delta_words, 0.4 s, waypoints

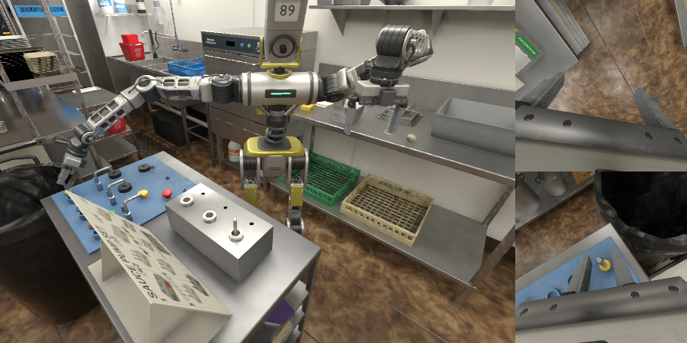R -759 560 791, -57 77 -30, -47 0 88, 32. L 301 273 618, 0 100 0, 100 0 5, 110. Base. Camera 646, 0 55 83, 100 0 0

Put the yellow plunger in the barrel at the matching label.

R near 1 close 32 B500500500
